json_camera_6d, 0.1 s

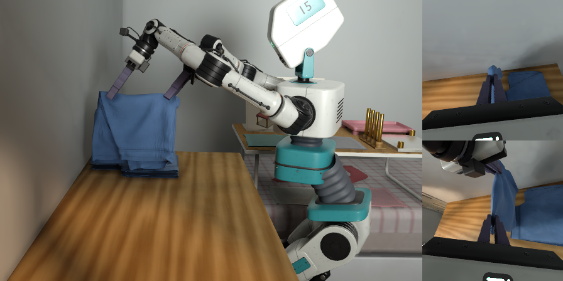R -142 -145 1708, -55 75 -37, -10 38 92, 10. L -329 -149 1682, -59 81 5, -10 -13 99, 8. Base. Camera 1288, 4 -98 -22
{"right": {"position": [-0.142, -0.145, 1.708], "rotation": [-0.828, -0.544, 0.134, -0.104, 0.384, 0.917], "gripper": 0.010}, "left": {"position": [-0.329, -0.149, 1.682], "rotation": [-0.805, -0.573, -0.156, -0.097, -0.132, 0.986], "gripper": 0.008}, "base": [0.000, 0.000, 0.000]}

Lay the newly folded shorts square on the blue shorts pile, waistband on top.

{"right": {"position": [-0.142, -0.129, 1.716], "rotation": [-0.829, -0.543, 0.134, -0.105, 0.386, 0.917], "gripper": 0.005}, "left": {"position": [-0.329, -0.133, 1.690], "rotation": [-0.800, -0.579, -0.159, -0.098, -0.135, 0.986], "gripper": 0.005}, "base": [0.000, 0.000, 0.000]}
